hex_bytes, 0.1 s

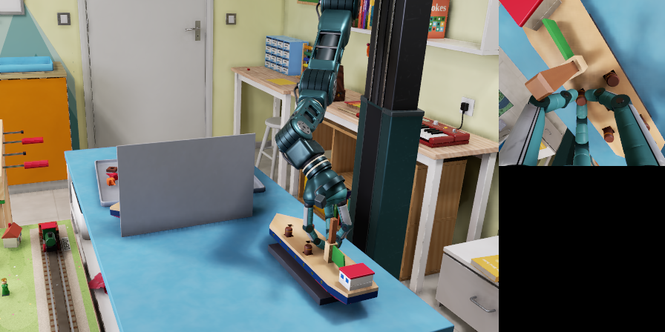R 194 546 1052, 15 98 -13, -72 20 67, 13, tips 0 -16 152, 13 7 152, -12 7 152. Base. Camera 624, 1 34 94, 100 -3 0

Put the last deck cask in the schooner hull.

800800800800800800E558007F080281080F8027F9811803800800800
